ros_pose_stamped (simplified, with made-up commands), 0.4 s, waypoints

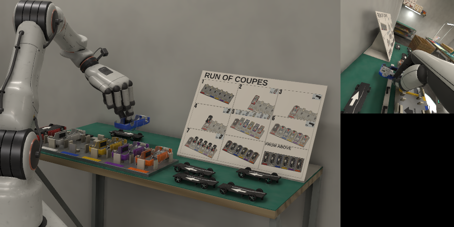R 536 356 96, 27 -8 -96, 31 -94 16, 0, tips 21 57 176, 23 77 178, 9 64 89, -14 60 80, -31 59 73. Base. Camera -260 -1224 497, 51 83 -21, 86 -51 5
pose: {position: {x: 0.5356, y: 0.3562, z: 0.0962}, orientation: {x: 0.975, y: 0.168, z: 0.128, w: 0.061}}
gripper: {position: 0.0000}
thumb: {thumb_x: 0.0211, thumb_y: 0.0572, thumb_z: 0.1760}
index: {index_x: 0.0232, index_y: 0.0766, index_z: 0.1776}
middle: {middle_x: 0.0090, middle_y: 0.0638, middle_z: 0.0893}
ring: {ring_x: -0.0144, ring_y: 0.0596, ring_z: 0.0801}
little: {little_x: -0.0311, little_y: 0.0593, little_z: 0.0725}
base: {forward: 0.0000, left: 0.0000, turn_left: 0.000}

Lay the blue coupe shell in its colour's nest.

pose: {position: {x: 0.4308, y: 0.3767, z: 0.0935}, orientation: {x: 0.975, y: 0.174, z: 0.122, w: 0.062}}
gripper: {position: 0.0002}
thumb: {thumb_x: 0.0224, thumb_y: 0.0691, thumb_z: 0.1721}
index: {index_x: 0.0258, index_y: 0.0650, index_z: 0.1733}
middle: {middle_x: 0.0090, middle_y: 0.0637, middle_z: 0.0887}
ring: {ring_x: -0.0144, ring_y: 0.0616, ring_z: 0.0791}
little: {little_x: -0.0303, little_y: 0.0590, little_z: 0.0723}
